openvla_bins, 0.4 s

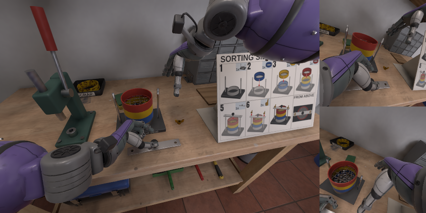R 37 -78 406, -23 80 56, -21 -60 77, 96, tips 20 -24 118, 22 119 118, 4 122 122, -14 120 117. L -24 94 390, 79 30 54, 27 61 -74, 25, tips 15 -18 124, 15 -74 125, 6 -44 74, -10 -40 66. Base. Head -11 39. Camera 383, 0 -78 -63

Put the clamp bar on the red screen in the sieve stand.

168 163 158 137 168 117 255 128 128 128 128 128 128 128 128 128 128 128 128 128 129 128 128 128 128 74 128 128 128 128 128 128 128 128 128 128 127 129 128 128 128 128 128
